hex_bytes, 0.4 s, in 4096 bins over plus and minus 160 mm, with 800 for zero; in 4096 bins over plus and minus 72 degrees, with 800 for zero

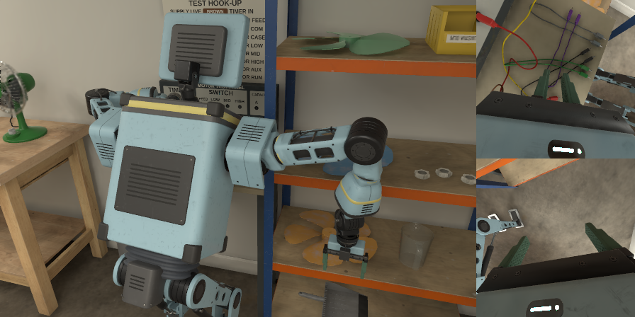R 329 898 966, 1 100 -1, 93 -1 -37, 110. L -176 657 1544, 54 84 -5, -9 -1 -100, 24. Base. Camera 1611, -1 44 90, 100 3 0

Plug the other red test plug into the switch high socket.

80080080080080080000065A99882B5E181DB27C8C800800800
